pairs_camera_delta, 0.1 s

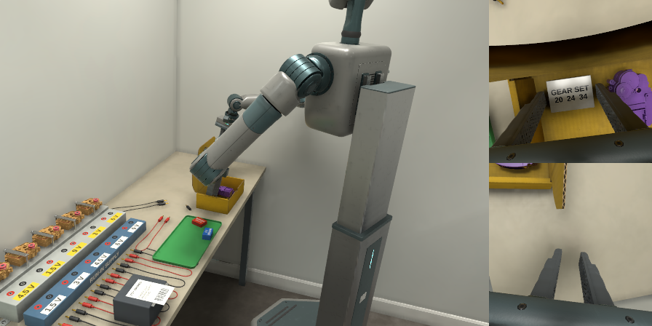R -112 -63 2031, -27 87 41, -86 -41 31, 30. L -148 152 1805, -23 88 41, 29 -34 90, 84. Base. Camera 860, 7 -92 -38

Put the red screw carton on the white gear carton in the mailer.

R: position x=+0 y=+0 z=+0 | L: position x=+3 y=-43 z=-19 rotation rx=-0.1 ry=+0.0 rz=+0.0 grip=-3 | base forward=+0 left=+0 turn_left=+0.0
